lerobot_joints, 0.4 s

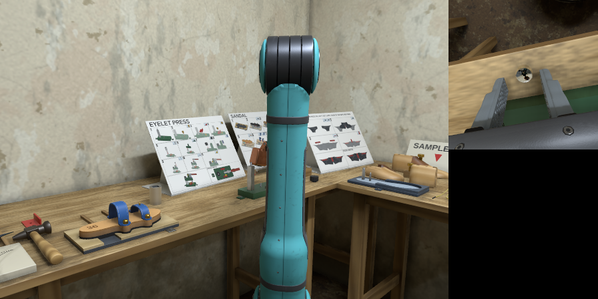R joints 72 -9 122 0 67 -52, 210 -452 33, -1 0 -100, 34 94 0, 40. Camera -189 782 386, 46 -87 -17, -89 -46 0
{"j1.pos": 71.6, "j2.pos": -8.9, "j3.pos": 122.3, "j4.pos": -0.3, "j5.pos": 66.6, "j6.pos": -51.6, "grip.pos": 36}

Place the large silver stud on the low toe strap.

{"j1.pos": 71.7, "j2.pos": -8.3, "j3.pos": 123.9, "j4.pos": -0.3, "j5.pos": 64.2, "j6.pos": -51.7, "grip.pos": 36}
